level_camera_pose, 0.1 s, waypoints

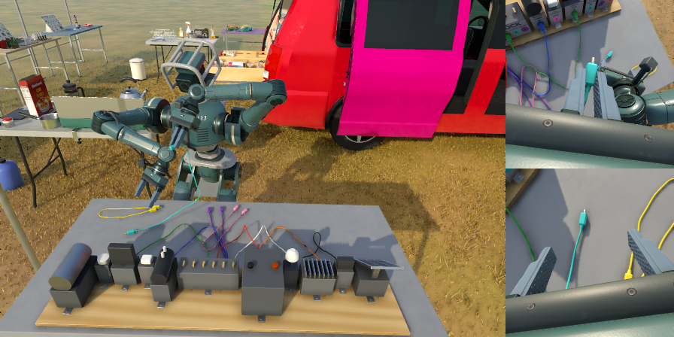R -430 773 1006, -45 76 -46, -72 -1 69, 90. L -280 525 1021, -38 77 -51, -81 0 59, 12. Base. Camera 894, 1 52 85, 100 -2 0
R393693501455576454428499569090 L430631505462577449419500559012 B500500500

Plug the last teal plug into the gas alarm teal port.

R391694499455576453427500569050 L430631505462577449420499559000
